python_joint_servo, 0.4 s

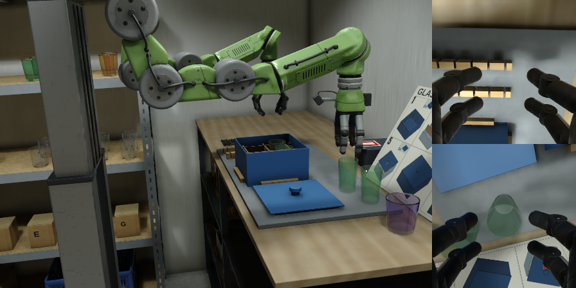R joints -2 17 62 29 128 137 55, 606 -179 140, 0 0 -100, 25 97 0, 53, tips 18 -35 146, 18 34 146, -18 34 146, -18 -34 147. L joints 11 -10 90 30 124 142 -66, 518 280 154, 0 0 -100, 100 1 0, 46, tips 19 31 146, 18 -31 146, -18 -31 146, -18 32 147. Torso joints 807. Base. Camera 134 -1187 452, 12 96 -26, 99 -14 -5
right.servo_j([-0.034, 0.293, 1.078, 0.511, 2.233, 2.399, 0.952])
right.gripper.move(0.053)
right.move_thumb(0.018, -0.035, 0.146)
right.move_index(0.018, 0.034, 0.146)
right.move_middle(-0.018, 0.034, 0.146)
right.move_ring(-0.018, -0.034, 0.147)
left.servo_j([0.187, -0.168, 1.573, 0.518, 2.172, 2.483, -1.152])
left.gripper.move(0.046)
left.move_thumb(0.019, 0.031, 0.146)
left.move_index(0.018, -0.031, 0.146)
left.move_middle(-0.018, -0.031, 0.146)
left.move_ring(-0.018, 0.032, 0.147)
torso.move(0.807)
base.move(0.000, 0.000, 0.000)

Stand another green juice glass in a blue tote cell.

right.servo_j([-0.035, 0.292, 1.068, 0.517, 2.239, 2.390, 0.959])
right.move_middle(-0.018, 0.035, 0.146)
right.move_ring(-0.018, -0.035, 0.147)
left.servo_j([0.186, -0.167, 1.570, 0.520, 2.174, 2.481, -1.149])
left.gripper.move(0.047)
left.move_middle(-0.018, -0.032, 0.146)
